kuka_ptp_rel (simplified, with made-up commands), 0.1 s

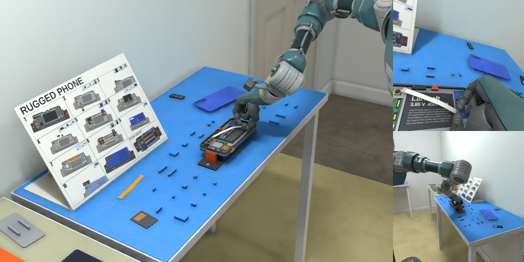R joints 68 70 -106 131 19 -83 139, 424 -272 38, 23 12 -96, 54 -84 2, 0, tips 17 35 106, 19 55 108, 7 43 70, -10 41 63, -21 40 57. Torso joints 702. Base. Camera 456 1052 799, 7 -86 -50, -100 -6 -3

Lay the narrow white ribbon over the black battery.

PTP_REL {A1 0.26, A2 1.58, A3 -0.15, A4 0.08, A5 -0.30, A6 3.50, A7 -3.27}
